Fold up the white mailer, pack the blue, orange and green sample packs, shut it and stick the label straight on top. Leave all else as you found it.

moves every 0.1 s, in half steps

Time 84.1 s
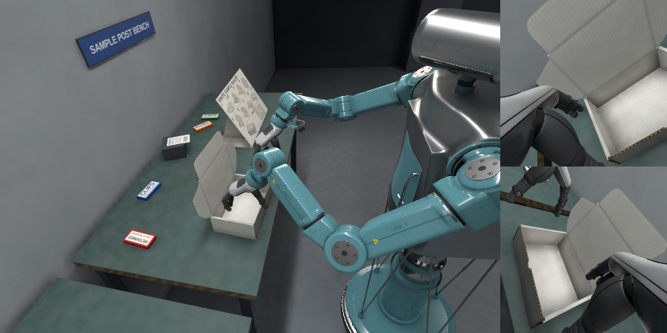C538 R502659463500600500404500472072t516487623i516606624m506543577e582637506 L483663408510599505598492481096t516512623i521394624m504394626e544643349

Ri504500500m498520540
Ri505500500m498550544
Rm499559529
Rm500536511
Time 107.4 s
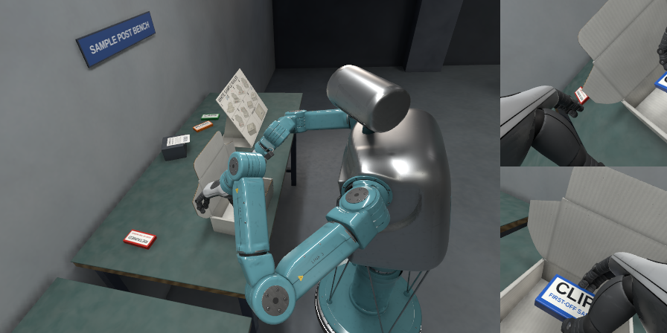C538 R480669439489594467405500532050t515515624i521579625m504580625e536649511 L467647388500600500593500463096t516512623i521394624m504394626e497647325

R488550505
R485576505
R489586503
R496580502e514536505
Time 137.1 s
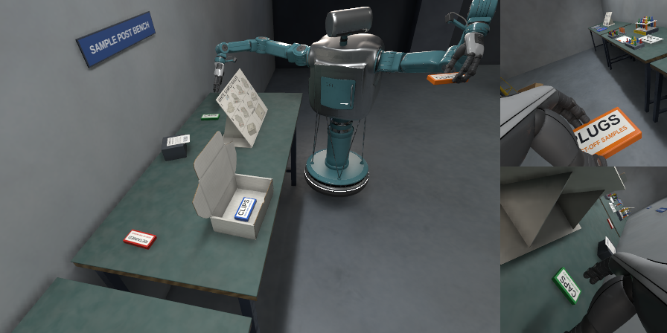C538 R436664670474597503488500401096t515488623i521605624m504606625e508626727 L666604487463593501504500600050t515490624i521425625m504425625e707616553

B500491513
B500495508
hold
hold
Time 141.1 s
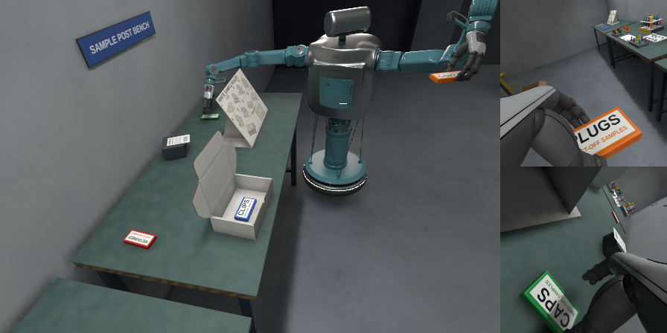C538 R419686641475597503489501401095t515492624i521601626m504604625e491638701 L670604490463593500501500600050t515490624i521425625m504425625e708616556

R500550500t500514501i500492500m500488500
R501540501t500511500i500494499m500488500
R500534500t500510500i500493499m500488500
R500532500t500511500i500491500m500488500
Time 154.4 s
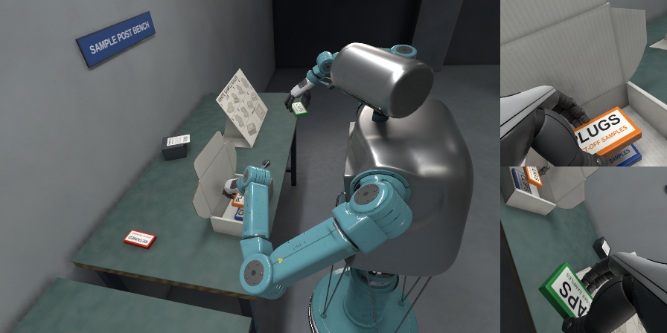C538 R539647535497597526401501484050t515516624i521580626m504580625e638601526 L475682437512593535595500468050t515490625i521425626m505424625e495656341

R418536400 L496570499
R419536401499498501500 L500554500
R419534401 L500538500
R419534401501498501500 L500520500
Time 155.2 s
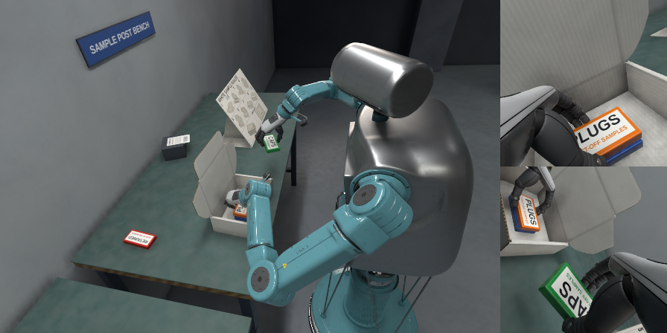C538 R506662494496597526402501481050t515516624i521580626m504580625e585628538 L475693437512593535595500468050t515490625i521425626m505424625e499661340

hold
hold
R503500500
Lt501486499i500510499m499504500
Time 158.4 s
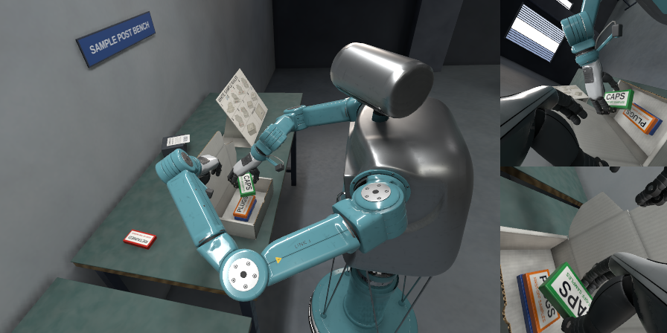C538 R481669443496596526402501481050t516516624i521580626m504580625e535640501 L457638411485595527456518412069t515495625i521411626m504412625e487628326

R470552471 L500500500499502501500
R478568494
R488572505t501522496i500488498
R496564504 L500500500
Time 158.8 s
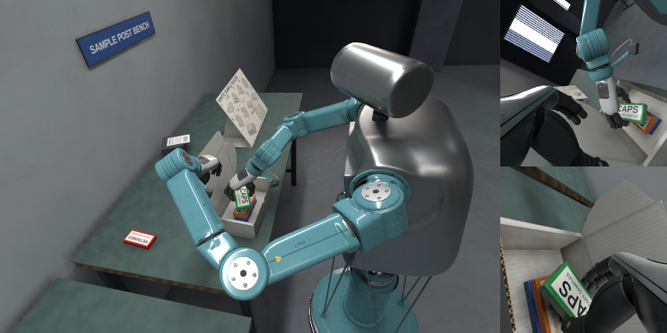C538 R476683440496596526402501481049t516516624i521580625m504580625e535645496 L457638411485595527455518412069t515495625i521411626m504412625e487627327

R501548501
R501532501
R500518500
hold
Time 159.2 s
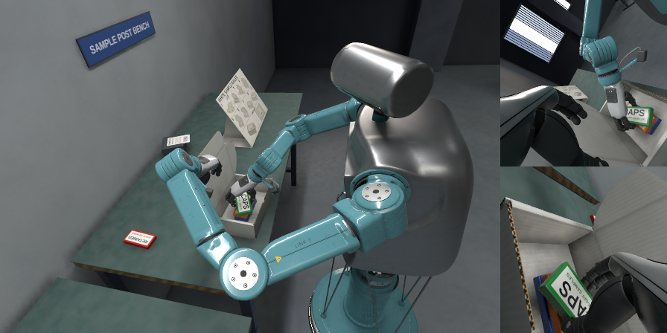C538 R476690440495596526402500481049t516516624i521580625m504580625e537649496 L457638411484595527455518412069t515495625i521411626m504412625e487627327

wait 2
R500500500t500512499i500494500m500494499
R500502500t500501500i500499500m500499500
Rt500499500i500501500m500501500
Rt500499500i500502500m500502500
Rt500499500i500502500m500502500
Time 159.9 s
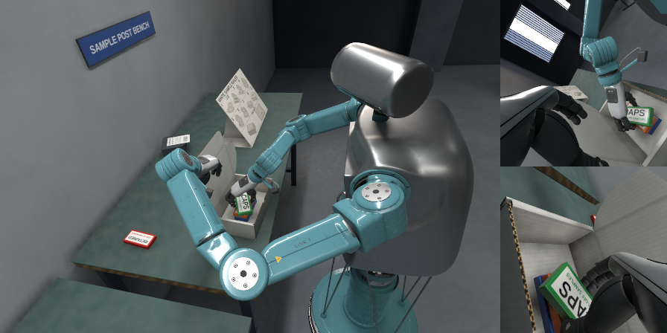C538 R476690440495597526402500481054t516513625i521582625m504582625e537649496 L457638411484595527455518412069t515495625i521411626m504412625e487627327

R500494500t500498500i500503500m500503500
R503472500t500491500i500507500m500507500
R507444498t500492500i500505500m500506500e486470506
R512416495t499495500
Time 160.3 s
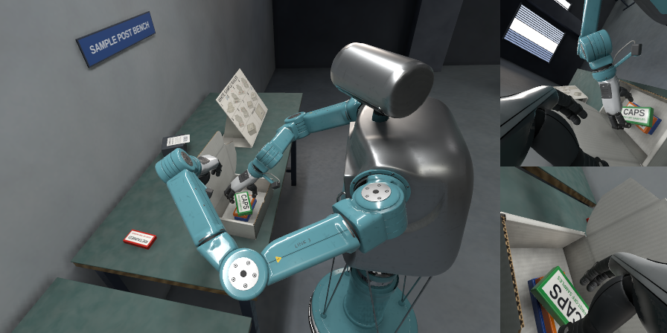C538 R477684439495597526402500481066t516506625i521588625m504587625e536646497 L457638411484595527455518412069t515495625i521411626m504412625e487627327

R518402498500496500500m500501500
R517416517497476500500
R510438543495458503500 L501500499
R503448559493448505500 L503500500
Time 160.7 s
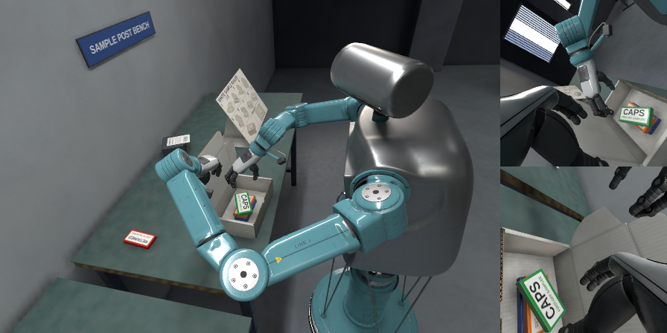C538 R480667443490597523406498466068t515505625i521588625m504588625e537639505 L457638411484595527455518412069t515495625i521411626m504412625e487627326

R501450559495446506500 L503500500
R500450557495446506500 L503500497
R502450558493446505500
R502450558493446505500 L503500500500498500500
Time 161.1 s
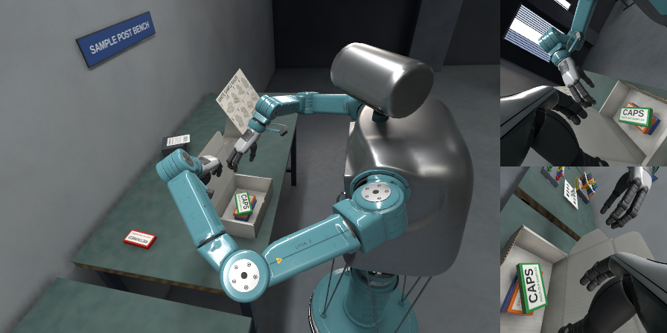C538 R480654456478597510431492428068t515505625i521588625m504588625e549633520 L458638410484595527455518412069t515495625i521411626m504412625e487628326

R502450558493448505500 L503500500
R499450558493448505500 L503502497
R499450558495446506500
R501452559495446506500 L503500500
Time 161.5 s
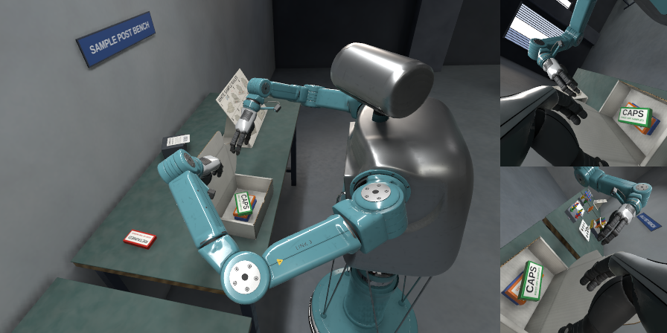C538 R480644468472596496463486408068t515505625i521588625m504588625e555629526 L458638410484595527456518412069t515495625i521411626m504412625e487628325

R502454552493448505500 L503500500
R500470533496466504500
hold
hold
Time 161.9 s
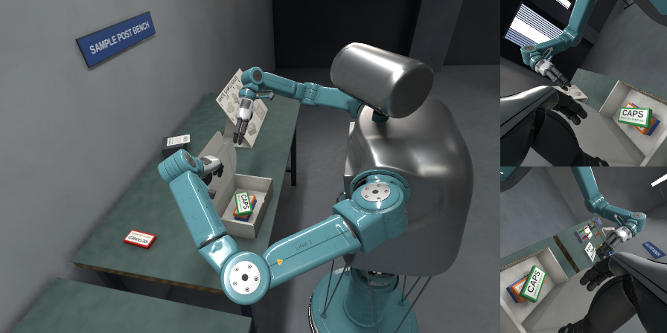C538 R480638474471595488483482403068t515505625i521588625m504588625e554628525 L458638410484595527456518412069t515495625i521411626m504412625e488628325

hold
hold
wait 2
R501502499 L501500501
hold
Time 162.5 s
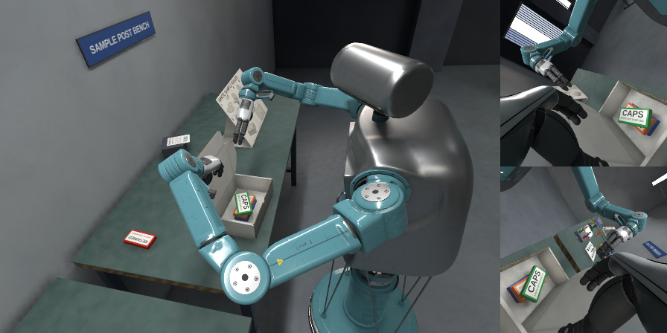C538 R480639473471595488482483403068t515505625i521588625m504588625e554628525 L459638410484595527456518412069t515495625i521411626m504412625e488628325

hold
hold
R470506513500482500500 L469506507500518500500
R442514523500464500500 L442514518500534500500
R436526521499462499500 L435526522499538499500
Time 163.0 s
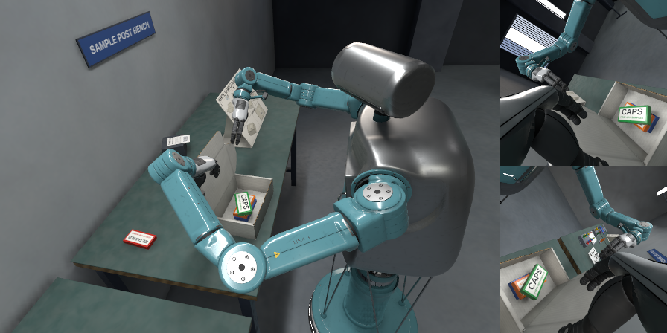C538 R474640476473595485495483402068t515505625i521588625m504588625e547627521 L453640412488595529446518418069t515495625i521411626m504412625e485627333

R450534514500468500500 L449534519499532501500
R475544504501480501500 L478544513500520503500
R493554493503494500500e495516490 L498554509499506501500
R501546487503514500500e521526516 L506546508499486501500
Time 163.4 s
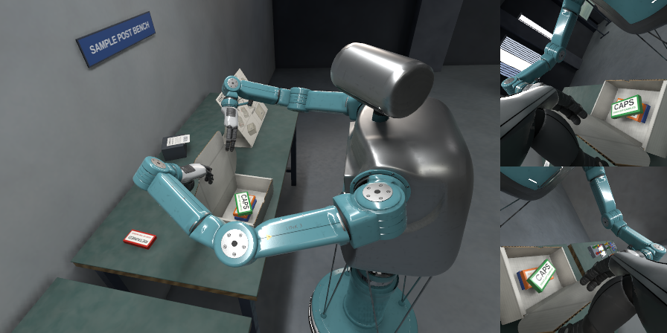C538 R467649477476595481510482402068t515505625i521588625m504588625e540627513 L447649415493595530433518427069t515495625i521411626m504412625e483627343

R505526486500530500500 L512526508500470500500e511524451
R510508485500538500500 L517508505500462500500e514518443
R513500485500542500500 L520500505500458500500i500498500
R513500485499544501500t501500500 L520500507501456499500t501493500i500502500m499502500
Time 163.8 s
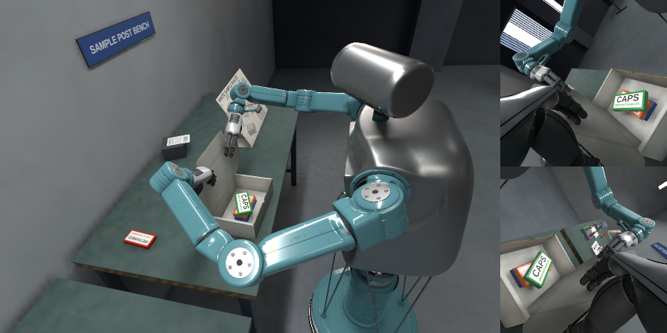C538 R469652474472595488485484403070t514504624i521588625m505588625e548631520 L450652416485595526454517413070t513496624i521411626m505412625e486632333

R513500482499544501500t502505500i500497500m500498500 L520500507503456500500t502487500i500506500m499504500
R511498478497544500500t502510500i500494500m499497500 L520500510503456500500t503481500i500510500m499505500
R508498475497544500500t502510500i500493500 L521498516500456500500t502487500m499502500
R505498470500544500500m500497500 L523498523500456500500i500505499m499506499
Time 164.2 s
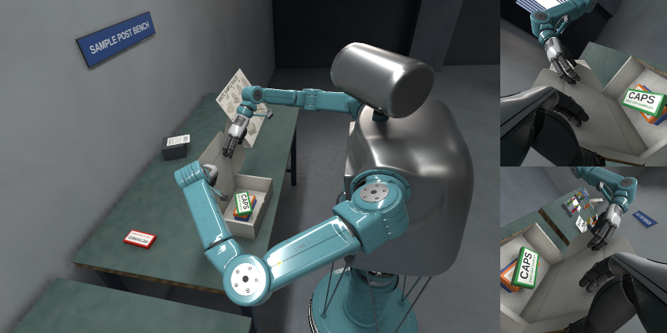C538 R471652471470595496458483411062t514507624i521584625m504585625e555633525 L453652417478595522480517404053t514486625i521418626m505417625e488633325

R501498463500542500500t502505500 L524498530503458500500i500503499m500506499
R498498458499534501500t502502500 L523498534503466500500t502497500i500500499m500504500
R496494462497524500500t502501500i500501500 L520494531501476499500t502498499i500498500
R510476495497514497500i500502500 L511474499501486496500t502500500
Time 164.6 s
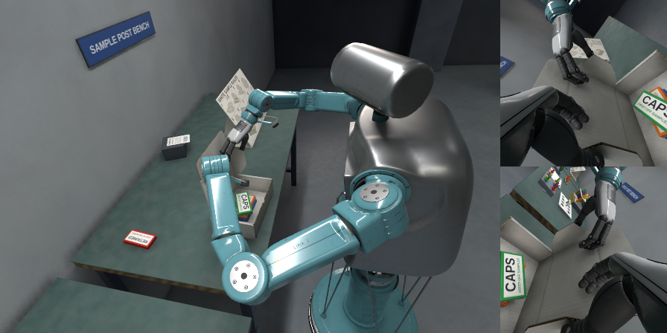C538 R471652464469595504436482425057t513509624i521581625m505582625e553632523 L458652423473595515506518402047t513485625i521422625m504423625e488633327

R525456533494506495500t502500500m499502500 L499456459502494491500t502500500i500498501
R529452555485502492500e540474533 L491452438508498485500t501502500m500496500
R524462564477502487500t501500500i500503500m500503500 L482462436510498477500t501508500i500494500m500491500
R514476569466504481500t500497500i500506500m500505500 L470476438515496465500t501510500i500493500m500490501
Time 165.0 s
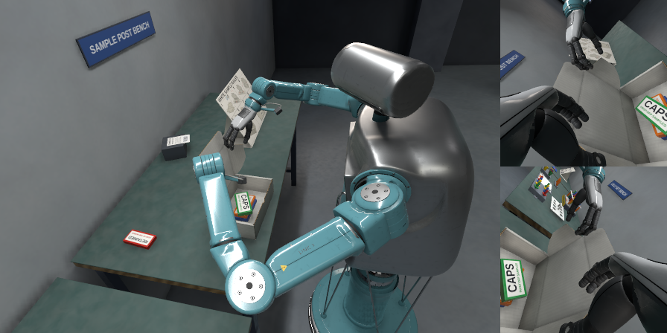C538 R477643472475597496431479431060t515509624i521583625m504584625e559628529 L457643413482597519514521403055t515488624i521418626m504418625e490629319

R504486568459504477500 L464486444520496456500t500507500m500493500
R492496554455504476500 L461496460523498453500
R478504540453504477500 L459504480523498453500
R468512527455504476500 L459512498521496455500
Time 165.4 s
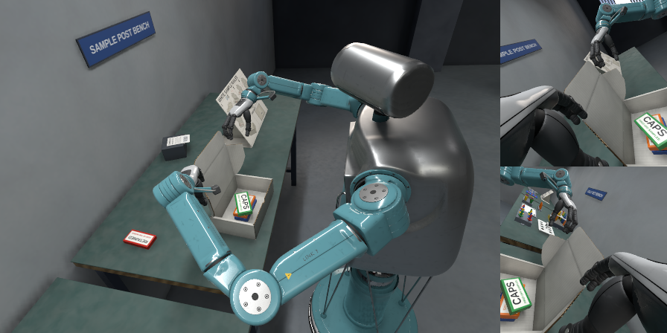C538 R476641482490593465425470441067t515506624i521588625m504588625e562631529 L450641405513593534524530408068t515495624i521412626m504412625e491632318

R463518518455504476500 L459518509521496455500
R465530503456504477500 L468530517521496455500
R468542490458504478500 L479540527520496456500e492526542
R476540476466502484500 L495540536515496465500
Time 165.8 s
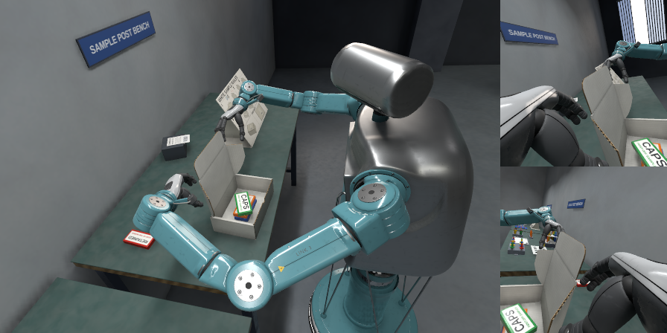C538 R469647483504577436418466453068t515506624i521588625m504588625e554637523 L445646409541577548537534414068t515495624i521412626m504412625e489637327

R481532461478502489500 L508532542511498478500
R486520453490502494500 L518520546506498490500
R490510448 L523510547
R493504451 L522504544
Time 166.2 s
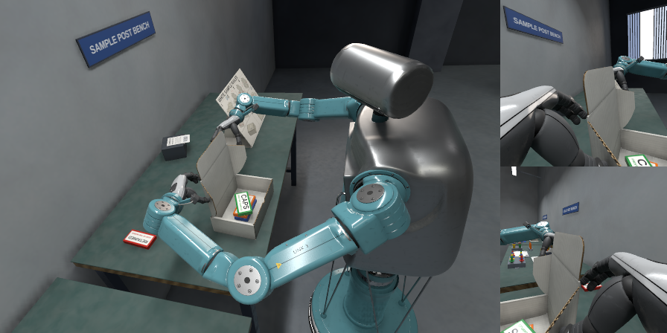C538 R466651473508570429416466458069t515505624i521588625m504589625e551642519 L448651419549569553542535416069t515496624i521412626m504412625e489641332

R498502458 L523504537t501499500
R518510468e519508509 L535510515
R541520475 L548520494500500500500t501497500
R553528480t501502501 L554528484
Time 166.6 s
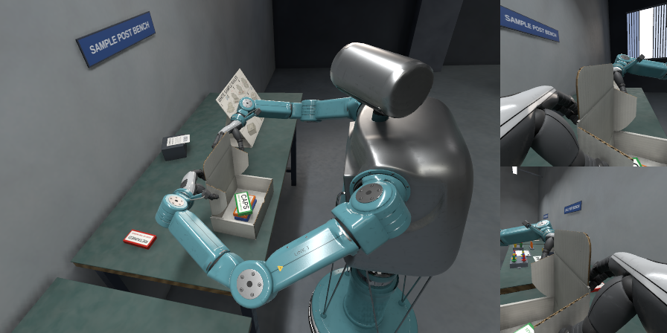C538 R470653466508570429416466458070t514504624i521588625m504589625e554644520 L455653422548570553542534416069t515496624i521412626m504412625e491644329

R550534483t501503501 L550534486
R543542485 L543540488
R539546486t502503500 L539546486t501498500e525518466
R533552487 L532552488
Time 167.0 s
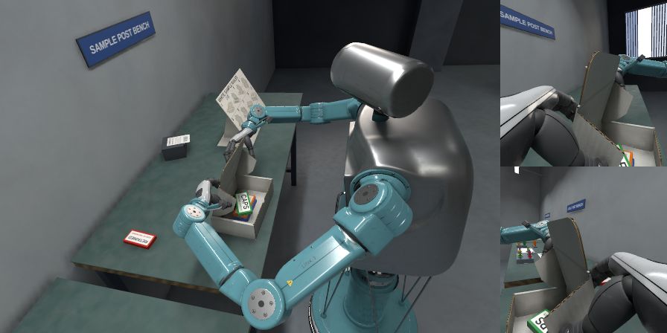C538 R478660463508570429416466458069t514505625i521589625m504589625e564649523 L464660420548570553542534416068t515495624i521412626m504412625e497649321

R526556491 L526556491
R517556496 L515558492
R510552506 L504552490i500500499
R508540521i500498500 L496540480
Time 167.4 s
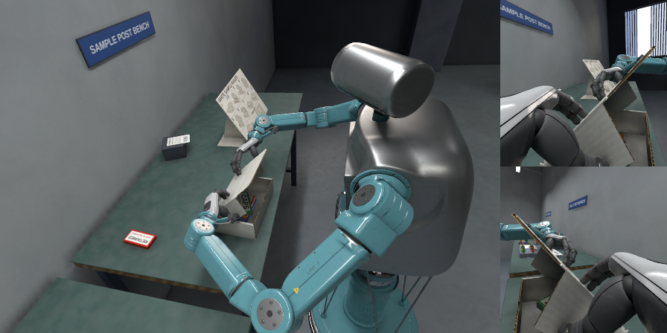C538 R484672462507570429416466458069t516505624i521590625m504589625e569654522 L468672417548570553542534416069t515495624i521411625m504411625e501654319

R509526529 L491524471t500498501
R507514522t499500500m500497500 L492512476t500500501i500501500
Rt499499500i499498500 Lt500501500m500503500
Rm500495500 Lm500504501
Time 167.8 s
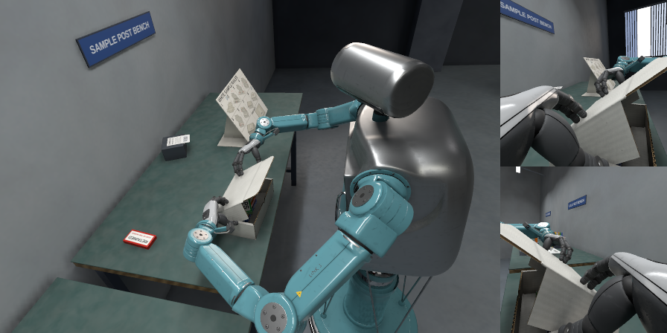C538 R485675466507570428416465458069t516506624i521589625m504592625e571655522 L467675413548569553542535416069t516494625i521411625m504408625e503655317

Ri499497500m500494500 Lm500505501
R500498503t500496500i500501501m499497501 Li500502501m499506500
R495476503t500490500i500508501m499504501e494482510 Li500501501
R489450503t500486499i500513500m499511500 Lm499506499
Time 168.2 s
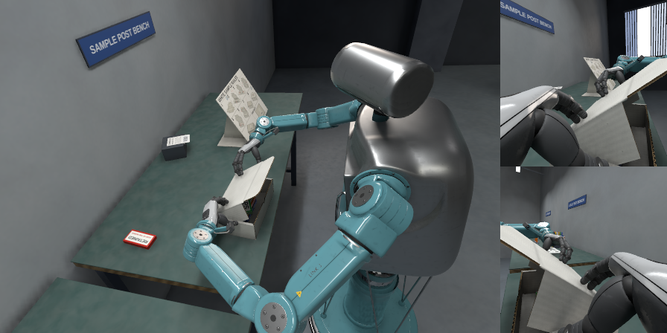C538 R484674466508570429416466458075t515502625i521592626m504592626e570654523 L467675413548570553542535416069t515494624i521412626m504409626e503655317

R487434499504502498500t500486498i500514498m500515499 Lm500506500
R490436496510506495500 Lm500507500
R498442493521514489500
R508448488532520483500 Li500500499
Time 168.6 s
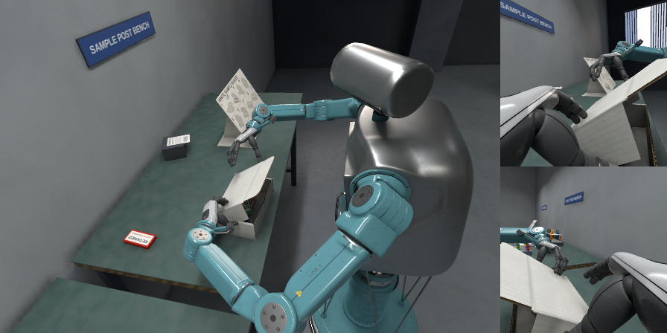C538 R482663466507573432414471459096t515489623i521605624m504606625e567646527 L467675413548570553542535416069t515494624i521412626m504410626e503655317

R512450484537524479500
R513454479538524478500 Lm500507499
R515462468538526478500 Li500499500m499508499
R520468451538526478500
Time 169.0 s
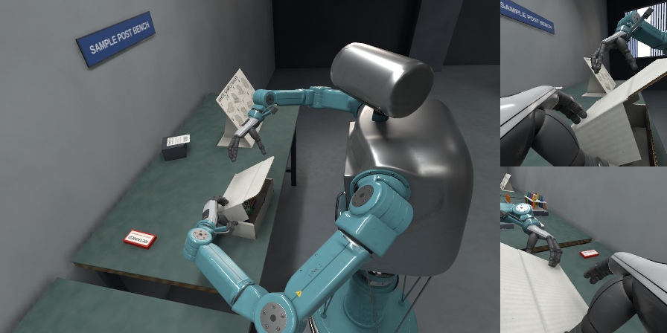C538 R486652462510589456404497472096t515488623i521606624m504606625e562631529 L467675413548570553542535416068t515494624i521412625m504411625e503655317

R524474433538526478500
R528482420538526478500
R529486413538526478500 Lm500508499
R529488413538524478500e403434408
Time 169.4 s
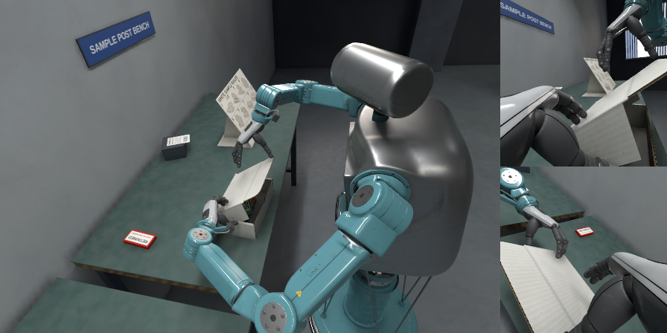C538 R492648447519596479402518493096t515488623i521606624m504606625e544620519 L467675413548570553542535416068t515494624i521411625m504411625e503655317

R526496419536522481500
R520510429530518484500
R511532448516510491500 Lm500508499
R502550467505504497500
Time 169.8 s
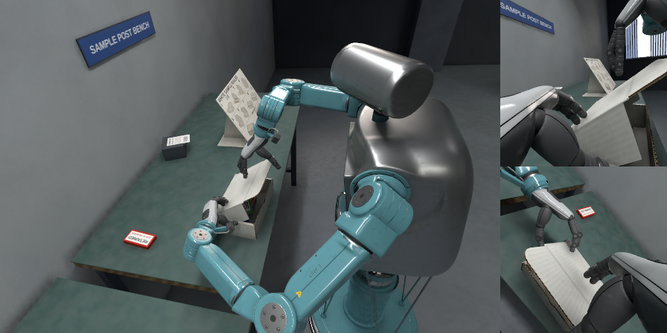C538 R496651433529596497405529510096t515488623i521606624m504606625e530612501 L467675413548569553542535416068t515494624i521411625m504412625e503655317

R498554485
R498546493499500499500 L497504500
R500528494 L478500504m500507500
R498512493 L451496510
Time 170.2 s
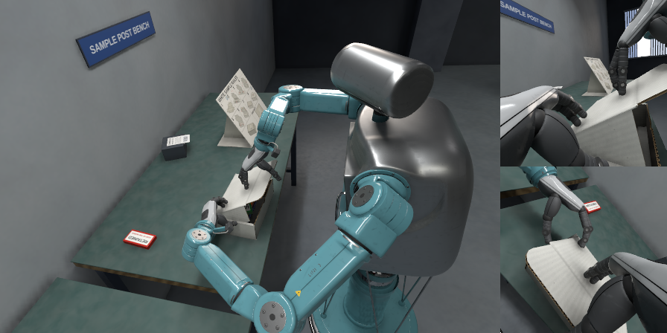C538 R496660431529596497405529511096t515488623i521606624m504607625e529617499 L465676413548570553542535416065t515494624i521411625m504418624e502655319

R495504485 L439508518m500497501
R493502478i501500500 L439526518m500494501
R491502474m501499501 L451538516m500494500
R491502471 L465544512
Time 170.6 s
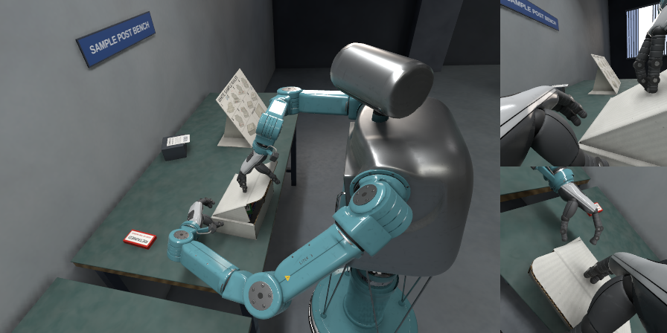C538 R495660428529596497405529511096t515488623i521606624m503607625e527617495 L454679416549569553542534416067t516494624i521411625m504414625e496655331

R490502469 L484546509m500498500
R490502469 L499546507
R488500468i500499500m501498500 L512536505e506508502
R491500471 L514522505e507506493
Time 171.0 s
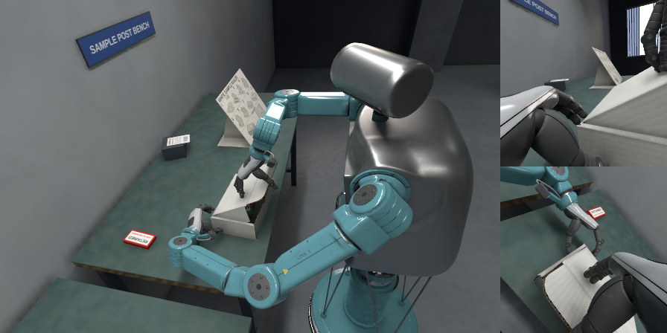C538 R492660421529596497405529511096t515488623i521606624m504607625e525617489 L452689419549569553542534416068t516494624i521411625m504412625e496657336

R495502482m501498500 L510510504
hold
hold
hold
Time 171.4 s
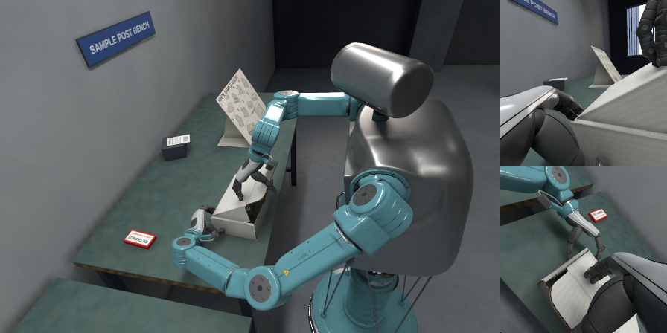C538 R491660418529596497405529511096t515488623i521605624m504606625e524617487 L453690419548570553542534416068t515495624i521411625m504412625e497657336

R497504500500500506500 Lt499500500
R493504499501500511500
R489502501502500515500
R487500502502500515500m500500501
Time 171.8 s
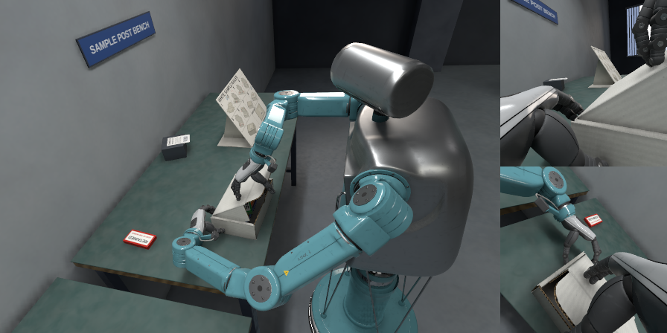C538 R489661418521598498403521511096t515487623i521605624m505605625e524617487 L453690419548570553542534416068t515495624i521411625m504412625e497657336

R492502500502500513500i500501500m500501500
R497508500500500508500m499501500e500496503
R500512500500500508500t500502501
R500514500500500508500t500503501 Lt501500500
